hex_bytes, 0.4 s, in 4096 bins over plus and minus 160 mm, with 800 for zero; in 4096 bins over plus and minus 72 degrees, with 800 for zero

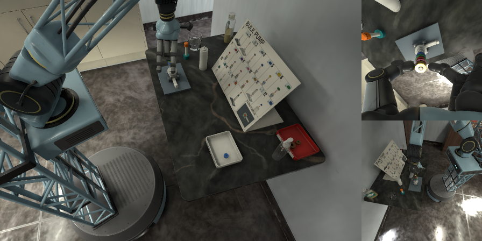R -72 637 795, 0 100 -1, -14 -1 -99, 30, tips 0 -28 158, 30 124 157, 0 25 160, -30 124 157. Camera 1551, -3 83 55, 100 4 0

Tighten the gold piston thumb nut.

800800800800800800DE78008457FF8008008008007C6801800800800
